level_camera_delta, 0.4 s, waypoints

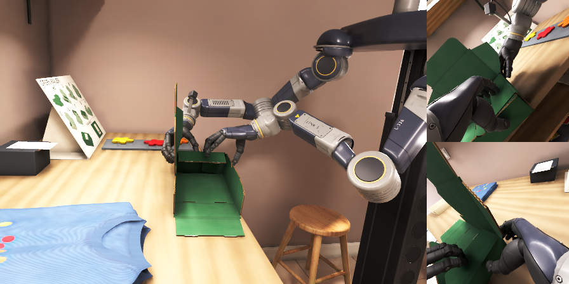R -73 263 931, 46 56 -69, -87 16 -46, 64, tips 14 7 124, 21 87 126, 4 85 125, -12 87 122, -28 89 109. L 39 261 885, -38 92 -4, 92 37 -12, 65, tips 15 -7 125, 21 -88 126, 4 -87 125, -12 -87 122, -28 -89 109. Base. Camera 331, 2 23 97, 100 -7 0

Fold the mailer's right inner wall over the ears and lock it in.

R505510495495516514499t500500500i500498499m501499500r500500500l500500500 L500502500500500500485t501497499i500504500m500500500r500500500l500500500 B500500500
